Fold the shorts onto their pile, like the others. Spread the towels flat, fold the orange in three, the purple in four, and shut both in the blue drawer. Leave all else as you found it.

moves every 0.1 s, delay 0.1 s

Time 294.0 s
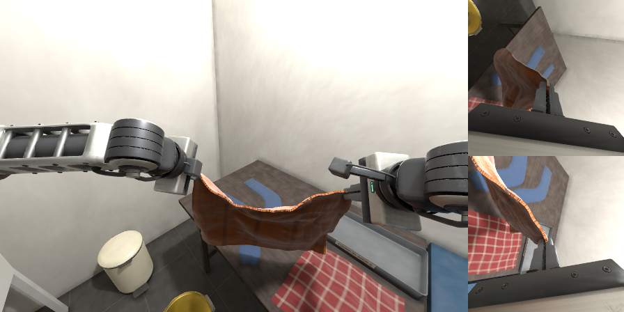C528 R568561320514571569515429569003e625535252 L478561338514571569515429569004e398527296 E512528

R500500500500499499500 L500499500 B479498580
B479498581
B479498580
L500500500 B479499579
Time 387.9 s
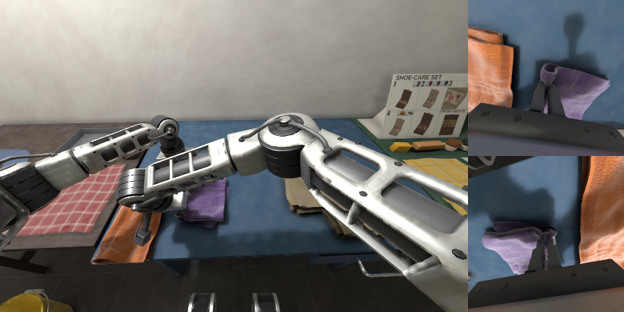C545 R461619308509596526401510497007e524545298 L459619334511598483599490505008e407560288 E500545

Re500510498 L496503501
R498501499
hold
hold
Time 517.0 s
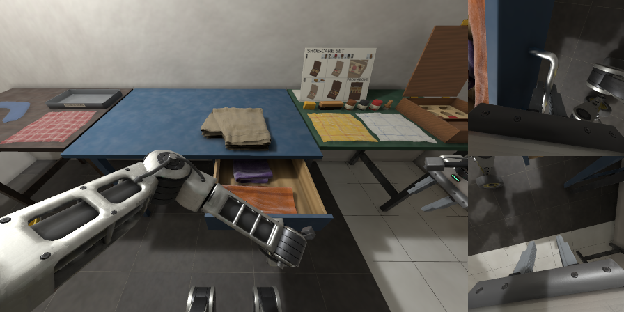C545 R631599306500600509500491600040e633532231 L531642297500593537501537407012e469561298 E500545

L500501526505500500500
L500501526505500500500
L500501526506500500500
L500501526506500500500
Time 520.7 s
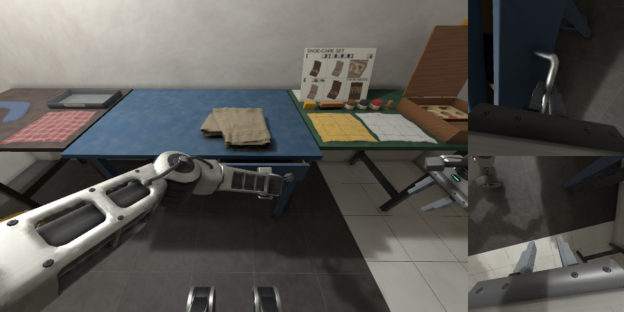C545 R631599306500600509500491600040e633532231 L531642354500578562501562422012e475561296 E500545

L499501511
L499501511
L499501512
L499501512502500500500
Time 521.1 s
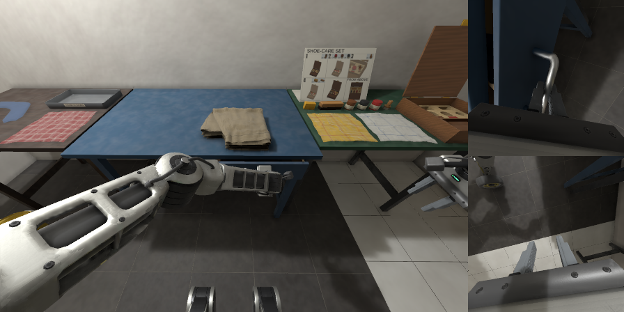C545 R631599306500600509500491600040e633532231 L531642357500578562501562422012e476561296 E500545

L499501512
L499501511
L499501511
L499501511
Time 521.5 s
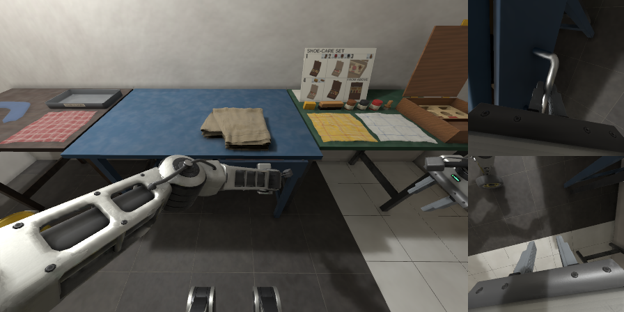C545 R631599306500600509500491600040e633532231 L531642359500578563501563422012e478562295 E500545

L499501510
L499501508502500500500
L499501508
hold
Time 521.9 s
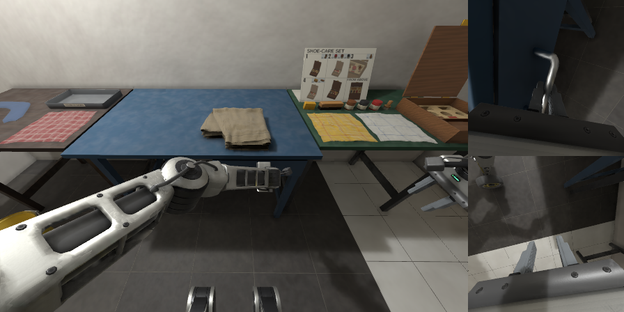C545 R631599306500600509500491600040e633532231 L531642361500578563501563422012e478562294 E500545

hold
L499501507501501500520
L499501506
L500502500
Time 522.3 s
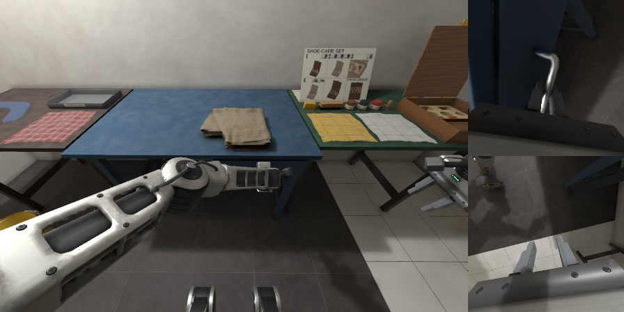C545 R631599306500600509500491600040e633532230 L531642362500577564500564423032e478562294 E500545

L500501497
L500500497
L500500497
L500499496
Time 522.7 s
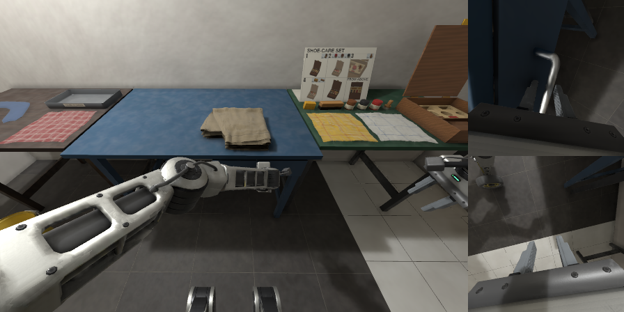C545 R631599306500600509500491600040e633532230 L531642361501577564500564423032e478562294 E500545

L499496496
L499494494499500501500
L500491492
L501488490
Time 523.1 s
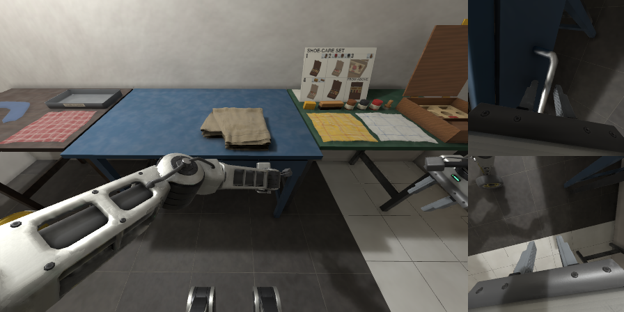C545 R631599306500600509500491600040e633532230 L531640358500577563500563423032e475560296 E500545

L500486489500499500503
L500482486
L500479484500500500503
L500477482499500500500
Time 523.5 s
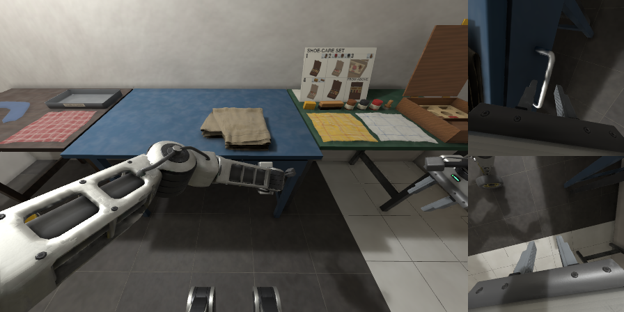C545 R631599306500600509500491600040e633532230 L531633353500577563500563423038e471554301 E500545

L499477482498500500503
L500479484498500500500
L499482485498500500504
L495484485497499500500
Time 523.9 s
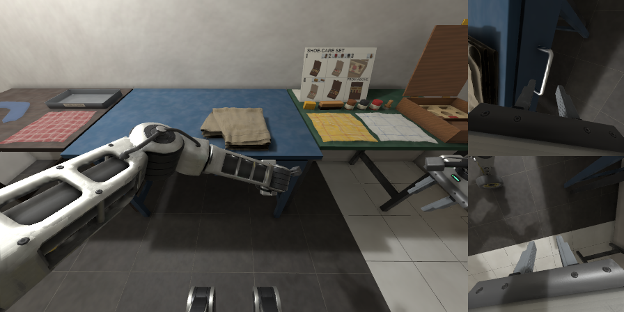C545 R631599306500600509500491600040e633532230 L531623346500579562500562421045e467547304 E500545

L490485486496498499504e487485506
L484486486496497498500
L479487487495497498504
L476488487494496498500
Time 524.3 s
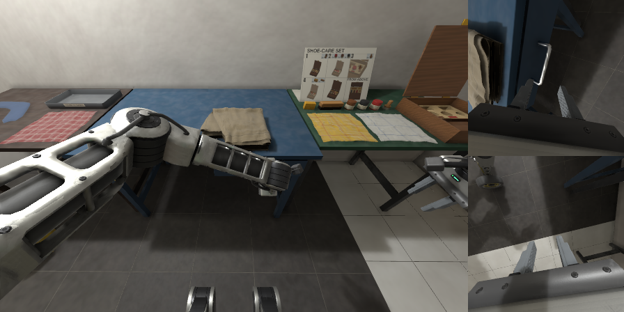C545 R631599306500600509500491600040e633532230 L526617339500582557504557418053e458542306 E500545

L474489488494496497504
L472490488494495497500
L471490488494495497503
L472490488495495498500
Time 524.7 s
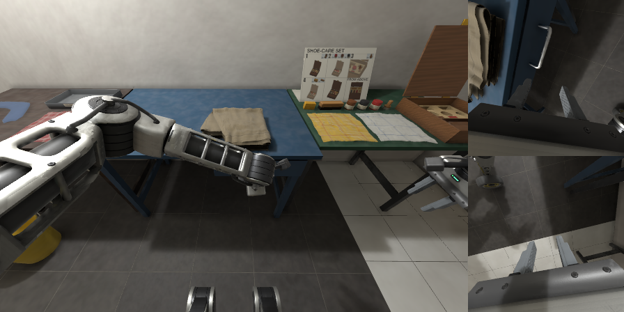C545 R631599306500600509500491600040e633532230 L514612334500587550512550414060e445538308 E500545

L473490490495495498503
L475491490495495498500
L475491490495495498504
L475491491496495498500
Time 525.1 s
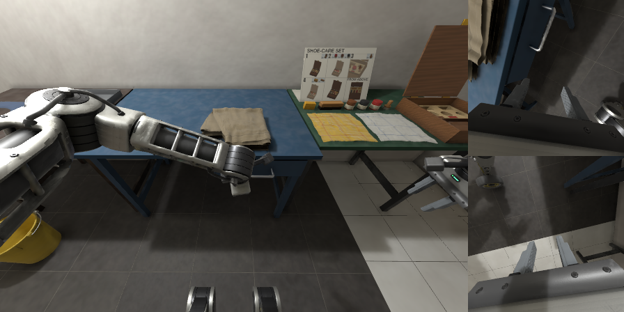C545 R631599306500600509500491600040e633532230 L503608329500590543520543412067e433535306 E500545

L475491491496494498503
L475491491496494498500
L475491491496495498500e474491492
L475492492496494498500e474492491
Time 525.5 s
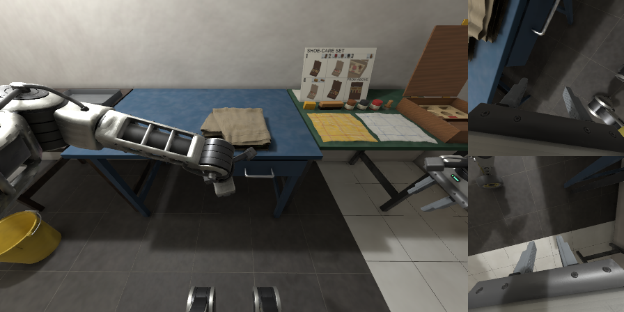C545 R631599306500600509500491600040e633532230 L492604325500592538528537411070e421532303 E500545

Re501500500 L475492492495494498505e474493489
L474492492496494498500
L474493492496493498503
L473493493496493498500
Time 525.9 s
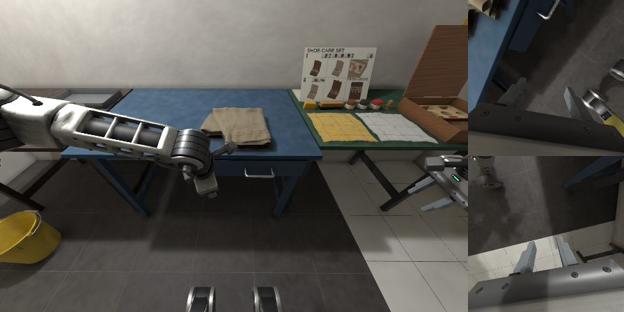C545 R631599306500600509500491600040e633532230 L481600321500595533537530412078e410529298 E500545

L473493494496493498500
L476494495497494498500
L479495495497495499500
L484497496498496499500
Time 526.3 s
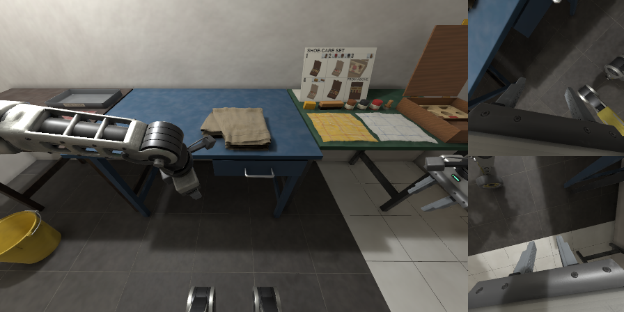C545 R631599306500600509500491600040e633532230 L470597319500596528547524415078e400528290 E500545

L489498498498497499503
L494499499499498500500
hold
hold
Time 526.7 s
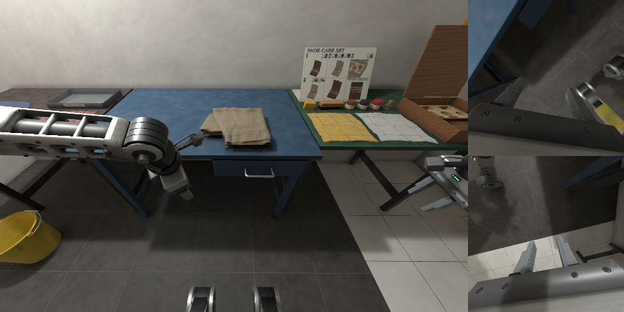C545 R631599306500600509500491600040e633532230 L466596318500597526550522416081e397528288 E500545

hold
hold
hold
hold
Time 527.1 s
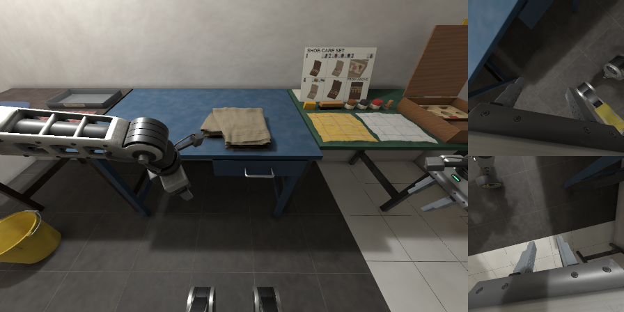C545 R631599306500600509500491600040e633532230 L466596318500597526550522416081e397528288 E500545

hold
hold
hold
hold
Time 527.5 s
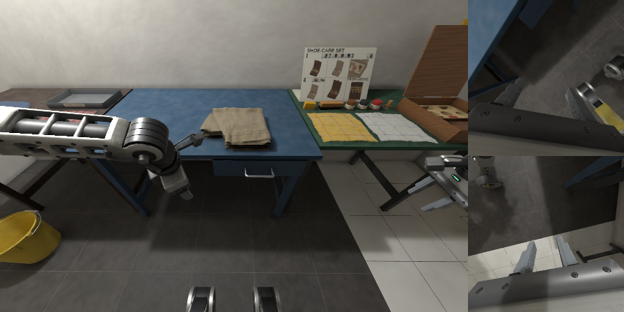C545 R631599306500600509500491600040e633532230 L466596318500597526550522416081e397528288 E500545

done
